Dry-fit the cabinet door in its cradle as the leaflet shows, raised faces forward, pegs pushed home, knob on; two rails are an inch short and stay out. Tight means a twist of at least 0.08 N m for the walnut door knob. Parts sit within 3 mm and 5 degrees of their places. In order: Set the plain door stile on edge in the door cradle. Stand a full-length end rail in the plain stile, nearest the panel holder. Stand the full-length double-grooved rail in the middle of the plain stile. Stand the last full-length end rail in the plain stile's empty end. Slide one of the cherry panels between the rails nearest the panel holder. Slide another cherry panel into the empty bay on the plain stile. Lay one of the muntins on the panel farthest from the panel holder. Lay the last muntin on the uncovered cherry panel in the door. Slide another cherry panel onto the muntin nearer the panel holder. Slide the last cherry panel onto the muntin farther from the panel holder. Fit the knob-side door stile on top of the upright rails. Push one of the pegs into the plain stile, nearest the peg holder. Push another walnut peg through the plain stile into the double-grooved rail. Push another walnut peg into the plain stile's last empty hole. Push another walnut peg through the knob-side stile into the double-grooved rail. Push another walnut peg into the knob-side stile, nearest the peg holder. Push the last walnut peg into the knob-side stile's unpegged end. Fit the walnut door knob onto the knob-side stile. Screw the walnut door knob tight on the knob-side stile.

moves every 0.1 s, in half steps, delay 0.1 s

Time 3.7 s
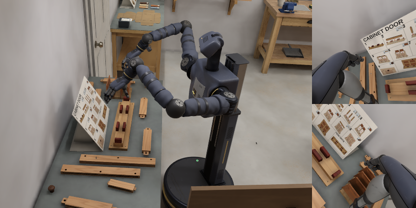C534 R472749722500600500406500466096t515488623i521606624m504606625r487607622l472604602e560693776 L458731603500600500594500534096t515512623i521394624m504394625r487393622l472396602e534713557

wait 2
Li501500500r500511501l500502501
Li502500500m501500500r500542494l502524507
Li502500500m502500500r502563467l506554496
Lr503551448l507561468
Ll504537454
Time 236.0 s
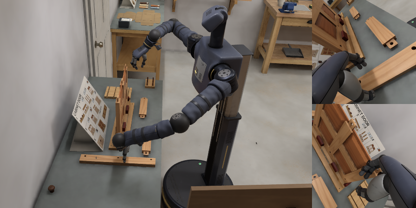C534 R484732699500599511411504456026t515526624i524567626m507567625r490540566l479539559e548689777 L472801566500600499497499400064t515493624i524414625m507414626r490460566l479461560e538720538

R489568576490496499500
R488576564490500499500
R489574554492502501500
R491560543494502501500
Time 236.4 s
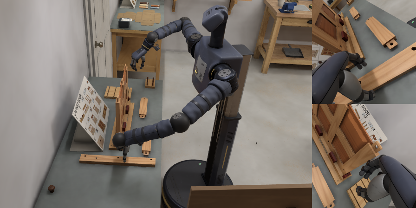C534 R482747715500600503412502453026t515526624i524567626m507567625r490540566l479539559e562687779 L472801566500600499497499400064t515493624i524414625m507414626r490460566l479461560e538720538

R494544531496502501500
R496526519496500501500
R499510508498500500500
hold
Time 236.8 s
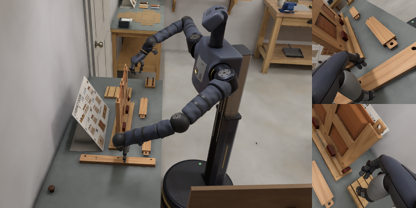C534 R480755721500600500411500454026t515526624i524567626m507567625r490540566l479539559e563686779 L472801566500600499497499400064t515493624i524414625m507414626r490460566l479461560e538720538

hold
Re496488501 L500524500e495510523
L500548500502500502500e489524540
L500552502
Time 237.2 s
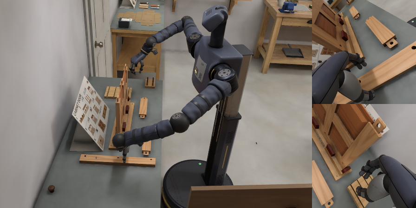C534 R480755721500600500411500454026t515526624i524567626m507567625r490540566l479539559e563685779 L472804566500600500497500400064t515493624i524414625m507414626r490460566l479461560e537722542

L500538500500500500500
L500518500
hold
hold
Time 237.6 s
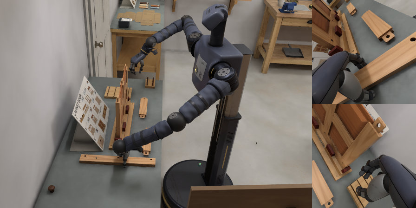C534 R480755721500600500411500454026t515526624i524567626m507567625r490540566l479539559e562685779 L472811566500600500497500400064t515493624i524414625m507413626r490460566l479461560e535725547

hold
Lt500496500i500505500m500504500
L500500500t500495500m500505500
Lt500495500i500505500m500505500
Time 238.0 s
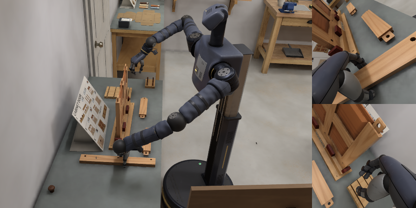C534 R480755721500600500411500454026t515526624i524567626m507567625r490540566l479539559e562685779 L472811566500600500497500400058t515490624i524418625m507417626r490460566l479461560e535725547

Lt500496500i500505500m500505500
Lt500496500i500505500m500506500
Lt500496500i500505500m500506500
Lt500496500i499500500m500506500
